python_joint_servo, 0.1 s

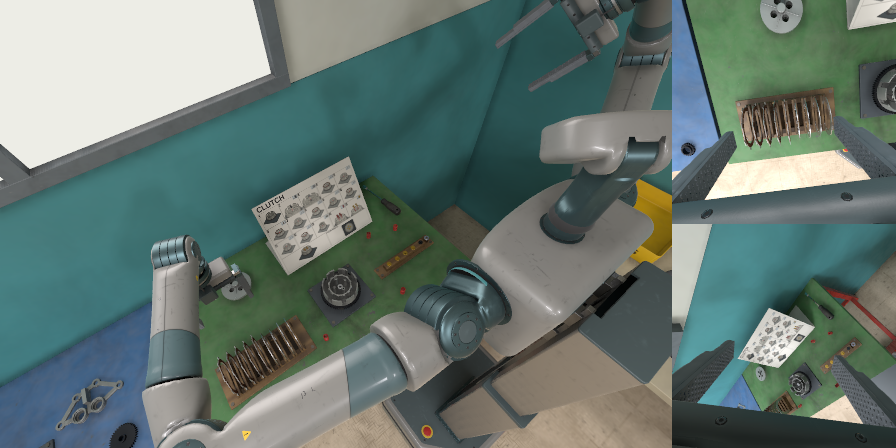R joints 118 66 -44 126 121 -104 -47, 378 -293 672, 55 36 -75, -64 -40 -66, 128. L joints 137 86 -130 108 -85 96 21, 451 576 318, 0 0 -100, -1 -100 0, 128. Torso joints 817. Base. Camera -1 473 1065, 53 -30 -80, -57 -82 -8
right.servo_j([2.068, 1.152, -0.764, 2.191, 2.117, -1.810, -0.821])
right.gripper.move(0.128)
left.servo_j([2.388, 1.496, -2.260, 1.877, -1.482, 1.673, 0.358])
left.gripper.move(0.128)
torso.move(0.817)
base.move(0.000, 0.000, 0.000)

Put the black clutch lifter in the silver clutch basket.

right.servo_j([1.995, 0.987, -0.810, 2.163, 2.126, -1.856, -0.872])
left.servo_j([2.388, 1.497, -2.261, 1.877, -1.482, 1.672, 0.358])
